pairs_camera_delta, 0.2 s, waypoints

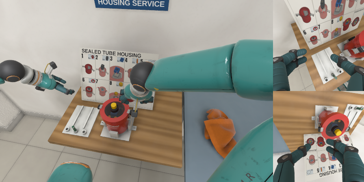R -6 36 597, -11 30 95, -99 -15 -6, 40, tips 0 -29 145, 12 28 147, -12 28 147. L -321 -15 718, 38 21 90, 77 46 -44, 60, tips 0 40 138, 12 -38 139, -12 -38 139. Base. Camera 702, -3 -68 -74

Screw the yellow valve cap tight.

R: position x=+14 y=+0 z=-6 rotation rx=+3.8 ry=-0.7 rz=+0.5 grip=-1 thumb thumb_x=+0 thumb_y=+1 thumb_z=+0 index index_x=+0 index_y=+0 index_z=+0 middle middle_x=+0 middle_y=+1 middle_z=+0 | L: position x=+1 y=-1 z=+0 rotation rx=+0.5 ry=+0.1 rz=-0.1 grip=+1 thumb thumb_x=+0 thumb_y=+0 thumb_z=+1 index index_x=+0 index_y=+0 index_z=+0 middle middle_x=+0 middle_y=+0 middle_z=+0 | base forward=+0 left=+0 turn_left=+0.0
